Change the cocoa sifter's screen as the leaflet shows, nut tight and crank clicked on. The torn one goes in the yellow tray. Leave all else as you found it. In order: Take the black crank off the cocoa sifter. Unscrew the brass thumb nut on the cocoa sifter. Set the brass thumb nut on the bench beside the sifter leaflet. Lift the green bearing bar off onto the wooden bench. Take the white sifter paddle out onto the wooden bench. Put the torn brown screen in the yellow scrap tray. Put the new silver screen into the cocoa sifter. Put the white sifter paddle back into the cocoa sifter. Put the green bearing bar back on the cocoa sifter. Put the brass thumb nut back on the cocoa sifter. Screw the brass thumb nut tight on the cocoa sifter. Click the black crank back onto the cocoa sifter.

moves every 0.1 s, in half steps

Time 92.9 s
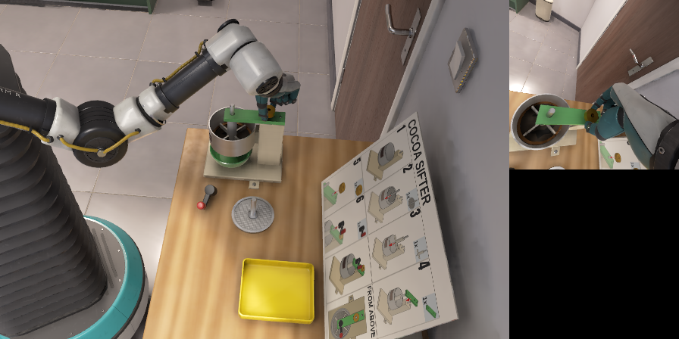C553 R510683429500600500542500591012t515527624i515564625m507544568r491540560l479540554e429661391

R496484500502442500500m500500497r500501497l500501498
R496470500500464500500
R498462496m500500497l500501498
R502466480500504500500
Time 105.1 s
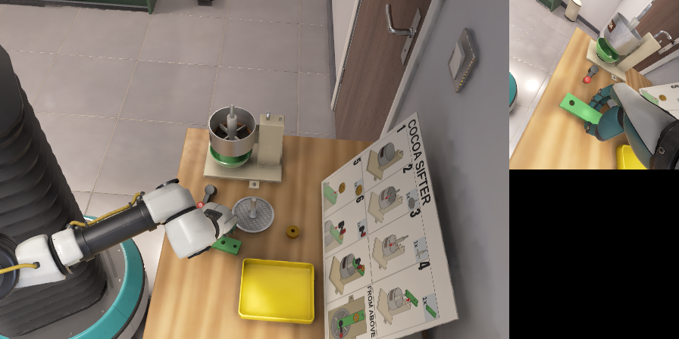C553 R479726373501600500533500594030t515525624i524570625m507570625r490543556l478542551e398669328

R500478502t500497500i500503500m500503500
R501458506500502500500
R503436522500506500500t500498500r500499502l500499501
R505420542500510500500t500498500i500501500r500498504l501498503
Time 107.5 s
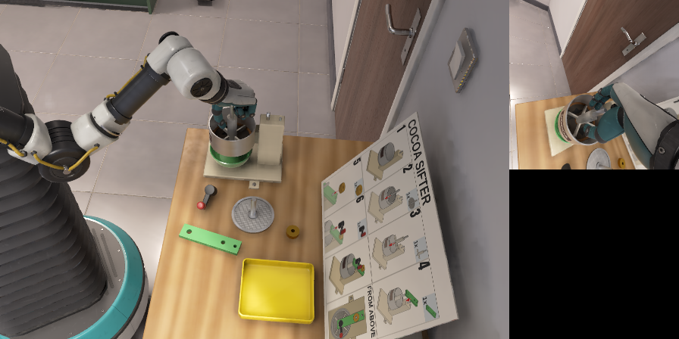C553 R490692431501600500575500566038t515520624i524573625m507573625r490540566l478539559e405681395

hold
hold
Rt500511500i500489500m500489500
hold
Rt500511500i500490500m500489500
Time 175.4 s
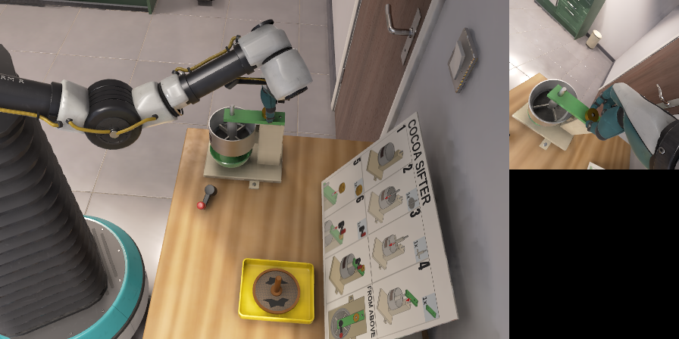C553 R510684429500600500502500600011t515529624i515565625m507544567r491540559l479540554e436652391

R496496500500578500500
R496496500500582500500t505528489i505472489m500500497l500501498
R496496500500582500500m500501498r499501499
R496496500500580500500
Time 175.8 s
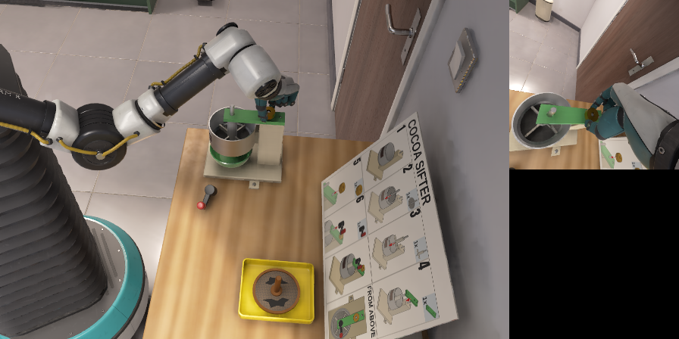C553 R510684429500600500554500584011t516530624i519566625m507544564r490541557l478541552e427665391

R494496501500580500500
R496496500500580500500i500471487r500502499
R496496500498582500500
R496496500498582498500t510526489m500500499
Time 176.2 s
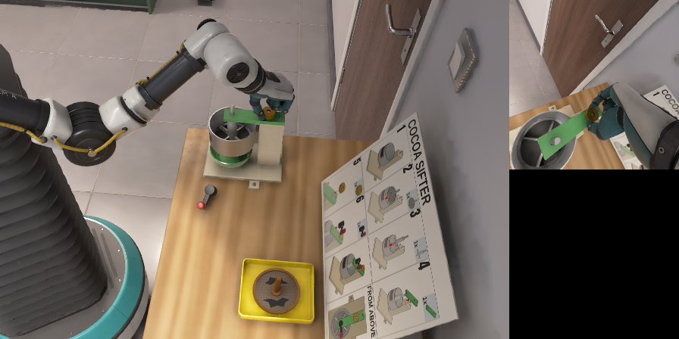C553 R510684429500600501586500550010t512530623i520565625m507545563r490542556l478541551e419670399

R496496500498558498500
R498494500498528498500t515527489
R498494498498508500500
hold
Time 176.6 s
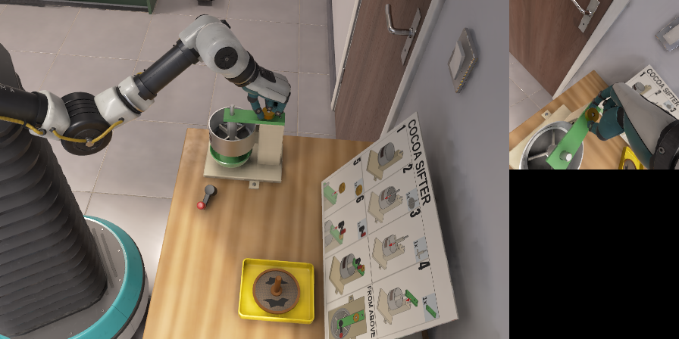C553 R510684429501600500598499519010t511530623i521565625m507545562r490543556l478541551e416670404

R496496500500498500500t515528489
hold
hold
R496496502500502500500t515528488
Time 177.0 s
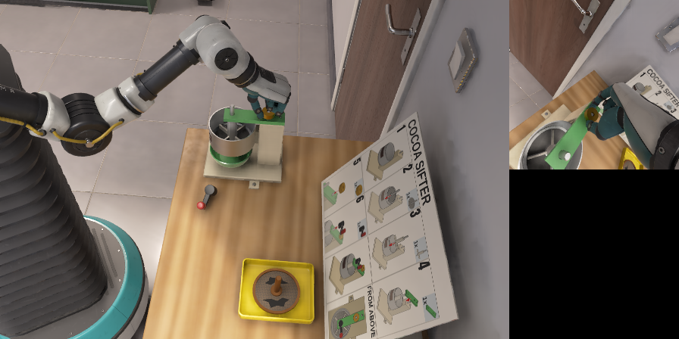C553 R510684429501600500598499521010t513530623i520565625m507545562r490543556l478541551e416670404

hold
Rt508515496i499483494
R496494502t498500500i501500500
Rt499498500i501502500
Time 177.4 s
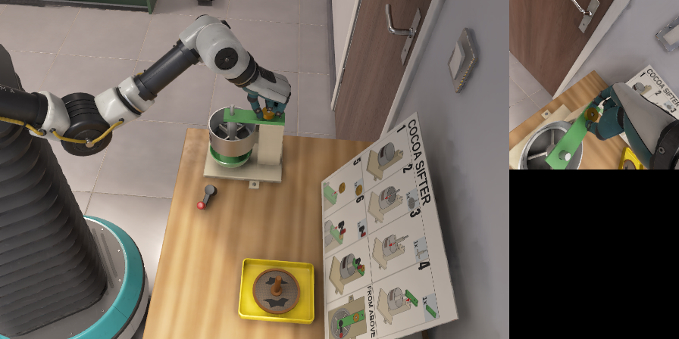C553 R510684429501600500598499520012t514529624i520566625m507545562r490543556l478541551e417670404

R496492500t500496500i501504500
R496484500t501491500i499507500m500499503r500499502l500499502
R498470500t501491500i497509500m500499507r500497503l501497503
R492462497502500500500t501495500i496504500m500499509r500499505l500498505
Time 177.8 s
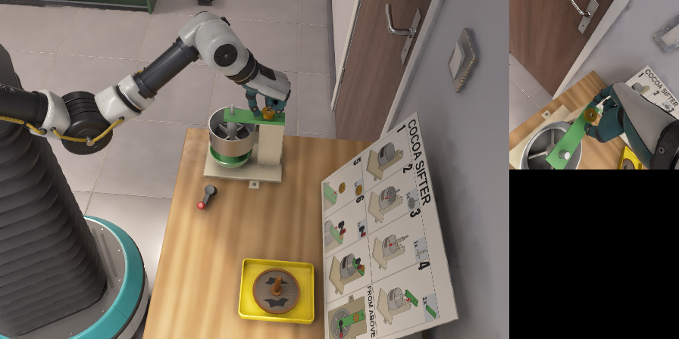C553 R509682429501600500598499520023t514521624i520574626m507544566r490542558l478540553e417669404

R480458488506502497500i496500500r500499503
R462474470510504497500i497499500m499500505r500500502l500500502
R440496453515506494500r500500502l501500502
R425522440521508493500i499500500m500500502r500500502
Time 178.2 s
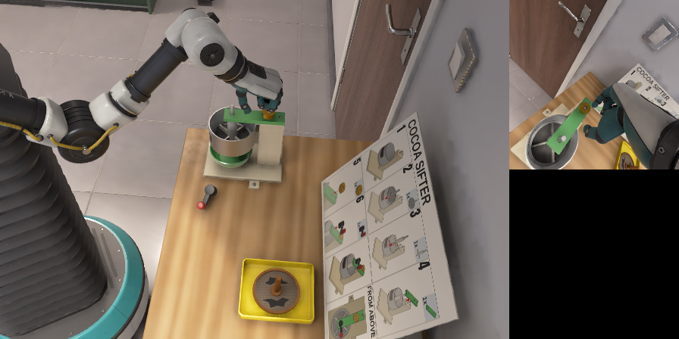C553 R503677424503600507598496517025t514519624i516574625m506543573r490541561l478539557e414674399

R418538435525510493500r500500502l501500502
R420550437527512493500r500500502l500500502
R425562440531512490500r500500502
R431570448531512490500r500500502
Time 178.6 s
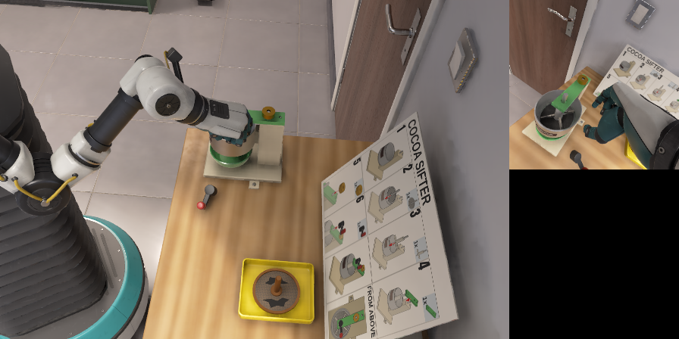C553 R488687411511596525599487508025t514519624i515574625m506543574r490541564l479539559e396688376

R438580453531512492500
R449584464527512493500r500499501
R463588474523510493500
R478580484517506494500
